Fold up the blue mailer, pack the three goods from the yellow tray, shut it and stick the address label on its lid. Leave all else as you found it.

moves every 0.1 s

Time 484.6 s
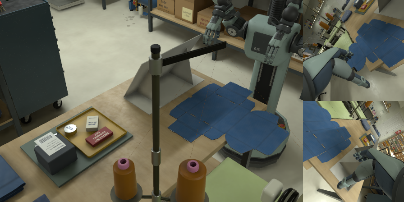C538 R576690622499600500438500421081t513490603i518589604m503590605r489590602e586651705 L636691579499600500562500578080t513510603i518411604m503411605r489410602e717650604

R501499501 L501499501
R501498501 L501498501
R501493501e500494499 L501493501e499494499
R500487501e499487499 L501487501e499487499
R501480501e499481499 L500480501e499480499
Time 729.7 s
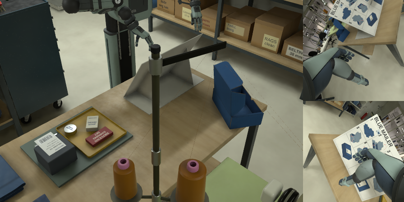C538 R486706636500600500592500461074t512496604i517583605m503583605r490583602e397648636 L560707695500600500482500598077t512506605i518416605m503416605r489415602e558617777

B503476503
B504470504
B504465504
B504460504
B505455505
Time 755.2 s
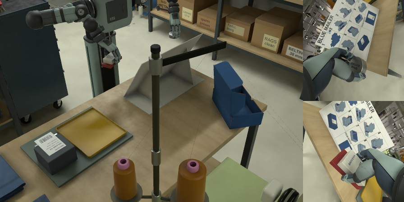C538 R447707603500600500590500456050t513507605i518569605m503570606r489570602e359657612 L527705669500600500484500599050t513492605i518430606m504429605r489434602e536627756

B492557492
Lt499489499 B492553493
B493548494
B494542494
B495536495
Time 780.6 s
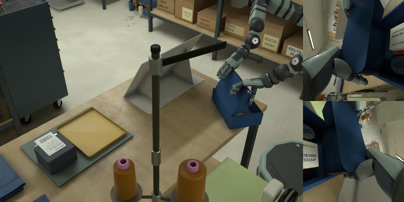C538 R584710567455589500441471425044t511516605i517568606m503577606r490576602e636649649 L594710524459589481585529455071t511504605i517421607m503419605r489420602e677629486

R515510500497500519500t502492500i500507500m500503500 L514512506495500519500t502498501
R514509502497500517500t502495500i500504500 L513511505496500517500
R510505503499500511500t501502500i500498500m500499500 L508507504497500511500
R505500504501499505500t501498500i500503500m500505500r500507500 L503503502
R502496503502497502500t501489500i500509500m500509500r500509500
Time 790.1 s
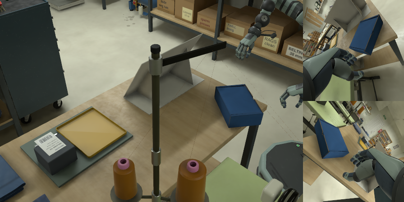C538 R614706605485598486428479434037t513515605i518564605m503565605r490565602e667660690 L640706508500600500594500467035t513485605i518437605m503437605r490436602e715621469

Ri500499500m500499500
Rt500506499i500498500m500499500
Rt500502500i500499500m500499500
Rt500502500i500499500
Rt500505499i500496499m500497499
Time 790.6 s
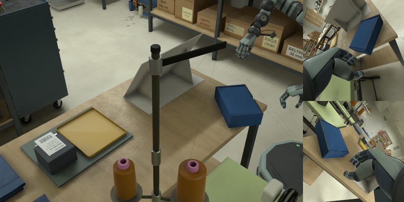C538 R614706605485598486429479433031t513518604i518561605m504562605r490561602e668661690 L640707508500600500594500467035t513485605i518437605m503437605r490436602e715621469

R501499501t500499500i500500501m500499500
Rt500498500i500501500
hold
hold
hold
B500499500
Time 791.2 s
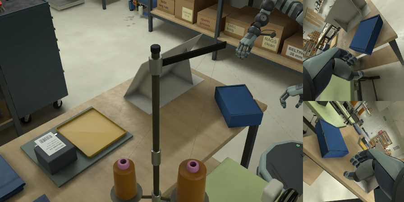C538 R614706605485598486429479433031t513517604i518561605m504561605r490561602e668661690 L640707508500600500594500467035t513485605i518437605m503437605r490436602e715621469

B500495502
B500490504
B501484506
B501479508
B501473511
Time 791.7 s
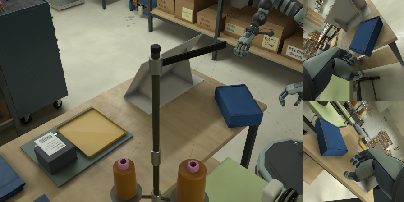C538 R612705608485598486430479432031t513517604i518561605m504561605r490561602e665661695 L639707512500600500595500469035t513485605i518437605m503437605r490436602e715621474

B501468513
B501463514
B502459516
B502455518
B502450520
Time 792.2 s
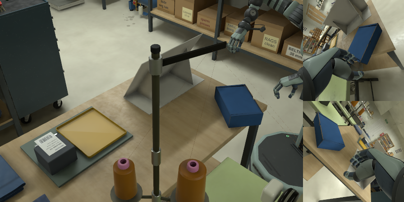C538 R605705621486598485433479428031t513517604i518561605m504561605r490561602e653661710 L638707526500600500597500474035t513485605i518437605m503437605r490436602e715621492

B502446521
B503442522
B503439524
B503436525
B503434526
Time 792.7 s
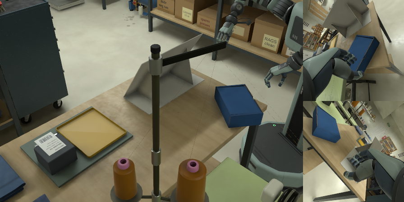C538 R593706639487598484440479423031t513517604i518561605m504561605r490561602e633661732 L633707548500600500598500482035t513485605i518437605m503437605r490436602e713621520

B504431527
B504429528
B504428528
B504427529
B504426529
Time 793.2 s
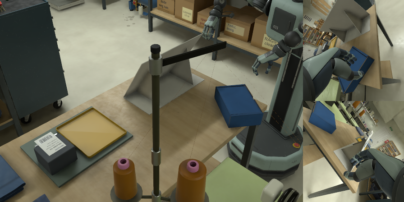C538 R576706660489598482448479417031t513517604i518561605m504561605r490561602e607661756 L626707573500600500600500492035t513485605i518437605m503437605r490436602e708621554

B504425529
B504426529
B504427529
B504428529
B504429528
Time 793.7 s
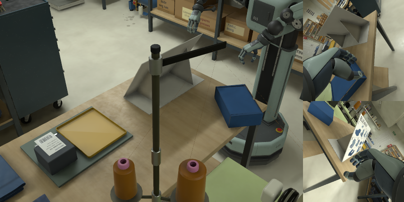C538 R557706680491598481457479412031t513517604i518561605m504561605r490561602e577661779 L615707599500600500600500502035t513485605i518437605m503437605r490436602e699621588

B503430527
B503432526
B503435525
B503438524
B503442523
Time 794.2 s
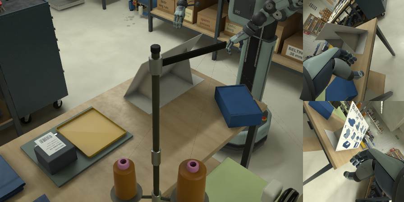C538 R537706697493598480465479409031t513517604i518561605m504561605r490561602e548661797 L603706621500600500599500512035t513485605i518437605m503437605r490436602e688621619

B503445522
B503449520
B502453519
B502458517
B501462515
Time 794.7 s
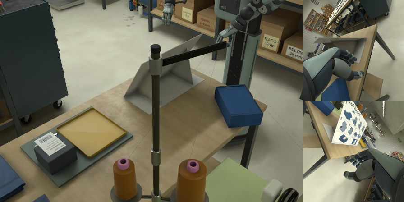C538 R523706707494598480471479407031t513517604i518561605m504561605r490561602e526661808 L593707635500600500598500518035t513485605i518437605m503437605r490436602e677621640

B501467513
B501472511
B501477509
B500483507
B500488505
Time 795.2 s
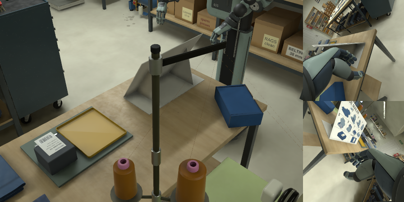C538 R513706713495598480475479405031t513517604i518561605m504561605r490561602e513661813 L587707645500600500597500523035t513485605i518437605m503437605r490436602e671621652

B500494502
B500497502
L502500500 B500495505
B501489511
B502483517
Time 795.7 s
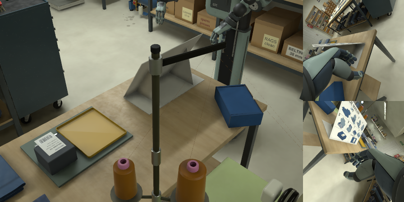C538 R512705712495598480477479405031t513517604i518561605m504561605r490561602e510661814 L587707646500600500597500525035t513485605i518437605m503437605r490436602e671621655

B502478523
B502472528
B502466534
B503461539
B504457544
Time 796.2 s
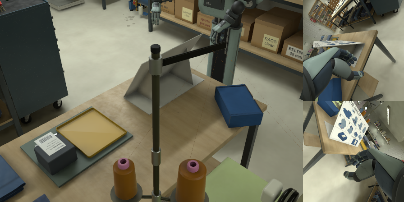C538 R505705710497598479488479403031t513517604i518561605m504561605r490561602e492661810 L587707652500600500594500535035t513485605i518437605m503437605r490436602e669621670

B505453549
B505448554
B506444557
B506440561
B507437564
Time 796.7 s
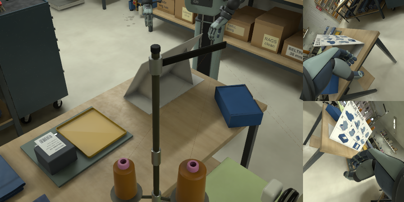C538 R493706703501598479507479402031t513517604i518561605m504561605r490561602e461661799 L585707662500600500585500552035t513485605i518437605m503437605r490436602e662621696

B507434568
B508432570
B508430572
B508429573
B509428575
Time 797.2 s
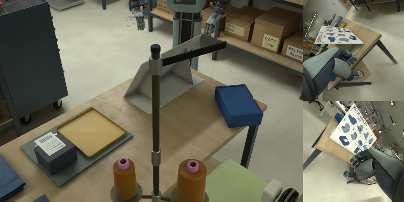C538 R482706693506598480529479407031t513517604i518561605m504561605r490561602e425661776 L580707674500600500571500570035t513485605i518437605m503437605r490436602e646621727

B509427576
B509426575
B508427575
B509428574
B508429573
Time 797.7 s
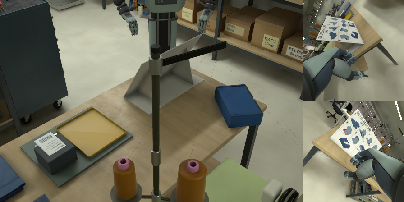C538 R471706677511598482553479418031t513517604i518561605m504561605r490561602e395661742 L571707686500600500549500587035t513485605i518437605m503437605r490436602e621621754

B508430571
B508433569
B508436566
B506439563
B506441560
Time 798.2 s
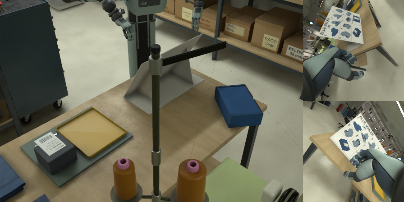C538 R465706659516598486573479435031t513517604i518561605m504561605r490561602e376661705 L559707694500600500524500597035t513485605i518437605m503437605r490436602e592621772

B505445557
B505449553
B504454548
B504458542
B503464537
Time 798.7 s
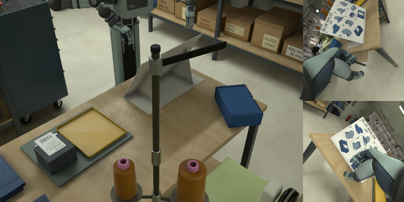C538 R464706648518598489583479449031t513517604i518561605m504561605r490561602e368661675 L551707698500600500507500600035t513485605i518437605m503437605r490436602e568621781

B503469532
B502474527
B501479521
B501485515
B501491509
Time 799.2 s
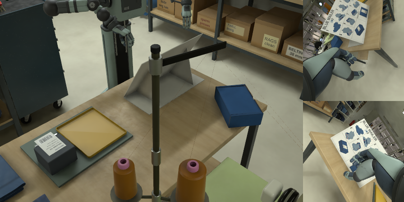C538 R465706640519598491588479458031t513517604i518561605m504561605r490561602e366661660 L546707700500600500496500600035t513485605i518437605m503437605r490436602e556621784

hold
B500496501
B501490501
B501483503
B502476503
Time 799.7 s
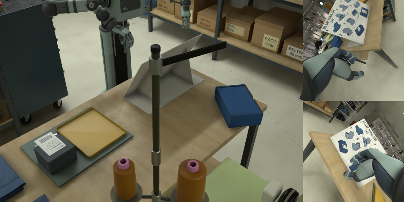C538 R464705639519598491589479459031t513517604i518561605m504561605r490561602e364661656 L544707699500600499495501600035t513485605i518437605m503437605r490436602e552621782

B503469503
B504463504
B504457505
B504452506
B505447506
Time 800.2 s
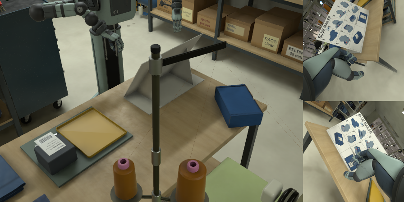C538 R450706625519598491589479460031t513517604i518561605m504561605r490561602e350661642 L529707687500600500494500600035t513485605i518437605m503437605r490436602e536621771

B506443507
B506439507
B506435508
B507432508
B507430508
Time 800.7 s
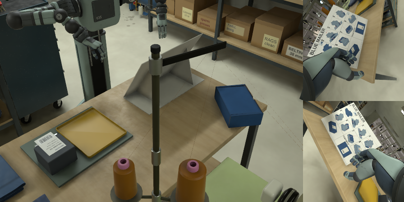C538 R429706604519598492590479462031t513517604i518561605m504561605r490561602e329661618 L506707668500600500491500600035t513485605i518437605m503437605r490436602e511621752

B507429508
B507428508
B507428509
B507428509
B507429508
